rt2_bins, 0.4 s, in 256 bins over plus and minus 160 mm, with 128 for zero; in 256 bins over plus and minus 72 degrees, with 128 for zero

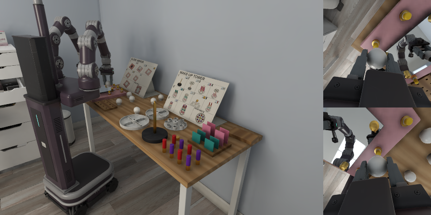R 375 7 122, 0 0 -100, 53 -85 0, 43. L 353 260 121, 0 -1 -100, 24 -97 1, 43. Base. Camera -695 -1241 600, 76 52 -40, 57 -82 1

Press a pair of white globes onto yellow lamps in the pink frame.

0 129 127 113 128 128 128 163 127 130 114 128 128 128 164 128 128 128
